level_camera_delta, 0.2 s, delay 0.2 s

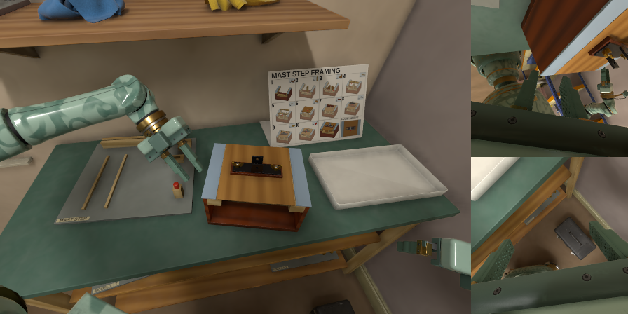R 413 449 146, 14 91 40, 94 1 -34, 110. L -105 377 316, 58 69 -43, 81 -51 28, 32. Base. Head 20 46. Camera 552, 0 72 69, 100 0 0

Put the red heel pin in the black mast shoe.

R500500500 L458531524462422506500 B500500500
